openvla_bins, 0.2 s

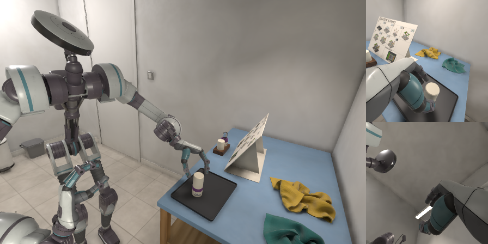R -292 176 640, 66 -54 53, -17 -79 -59, 59, tips 21 18 153, 30 97 155, 6 98 155. L 65 233 860, 18 94 -29, -95 8 -31, 62, tips 21 -17 153, 30 -99 155, 6 -99 154. Camera 640, 5 -93 -37

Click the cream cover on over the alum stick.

128 128 128 128 128 128 126 128 128 128 128 128 128 128 128 128 122 98 140 128 128 128 133 128 128 128 128 128 128 128 128 128
